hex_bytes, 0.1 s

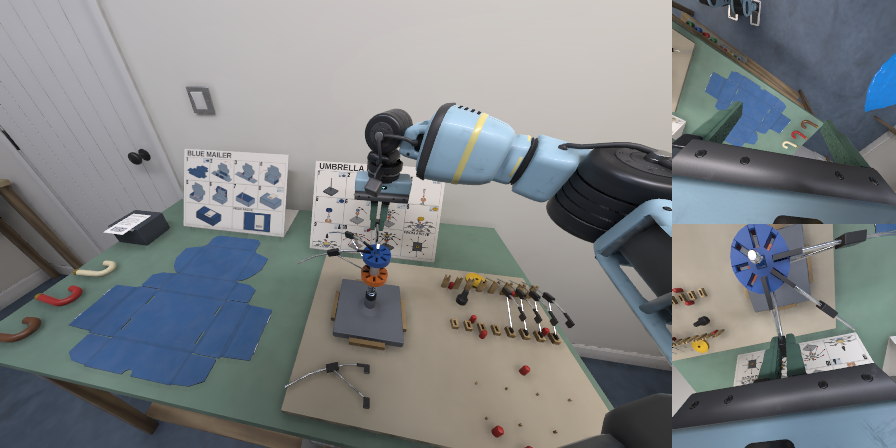R 97 311 429, 0 100 -2, -99 0 16, 8. L -513 64 76, 0 100 0, -98 0 -21, 110. Base. Head -12 36. Camera 1356, 0 59 81, 100 0 0

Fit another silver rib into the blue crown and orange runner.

8057FA81480E7FE800FFF800800800800800800000800800800800800
